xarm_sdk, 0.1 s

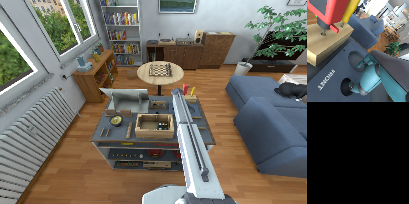R 821 -108 62, -1 5 -100, -2 -100 -5, 27, tips 15 15 122, 15 79 123, 7 36 87, -9 31 79, -18 32 70. Base. Camera 37 173 879, 73 2 -69, 2 -100 0
arm.set_servo_cartesian([821.4, -107.5, 61.6, -177.2, 0.4, -1.0])
arm.set_gripper_position(251)
arm.move_thumb(14.8, 15.5, 121.8)
arm.move_index(15.0, 79.4, 122.9)
arm.move_middle(6.5, 36.4, 86.8)
arm.move_ring(-8.9, 31.4, 78.6)
arm.move_little(-18.3, 32.2, 70.0)
base.move(0.0, 0.0, 0.0)

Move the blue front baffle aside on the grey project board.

arm.set_servo_cartesian([821.2, -107.0, 42.5, -177.0, 0.6, -1.2])
arm.set_gripper_position(249)
arm.move_thumb(14.8, 15.2, 121.8)
arm.move_index(15.1, 79.4, 122.9)
arm.move_middle(6.5, 36.5, 86.1)
arm.move_ring(-8.9, 31.3, 78.1)
arm.move_little(-18.1, 32.4, 70.5)
base.move(0.1, 0.1, 0.0)
